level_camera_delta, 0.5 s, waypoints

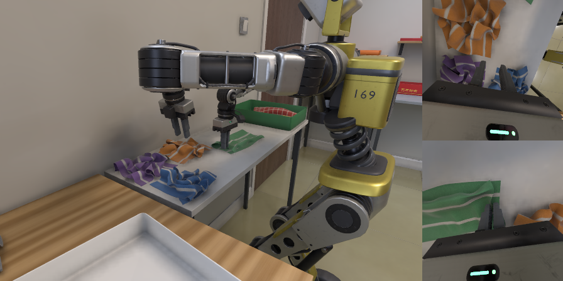R 60 396 988, -1 100 0, -62 -1 -79, 6. L -96 289 834, 14 97 20, 81 0 -58, 31. Base. Camera 413, 0 35 94, 100 -1 0

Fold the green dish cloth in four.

R503504506500500499494 L500500500500500500500 B500500500
